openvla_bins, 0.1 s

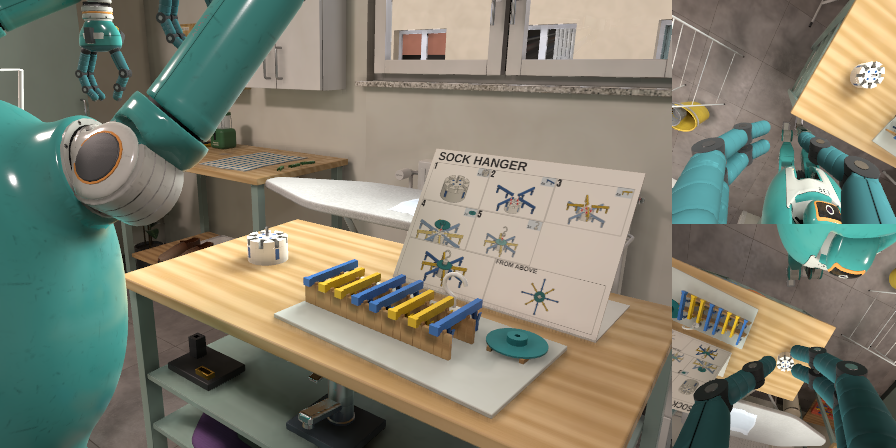R -235 -300 914, 2 94 35, -97 -7 23, 16, tips 0 -17 144, 12 15 146, -12 15 146. L -494 -282 1192, 0 96 28, 97 6 -23, 30, tips 0 24 146, 12 -23 147, -12 -23 147. Base. Camera 453, 0 -96 -28

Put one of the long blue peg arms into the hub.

128 128 128 128 128 128 43 128 128 128 128 128 128 128 128 128 128 128 128 128 128 128 59 128 128 128 128 128 128 128 128 128 140 132 133
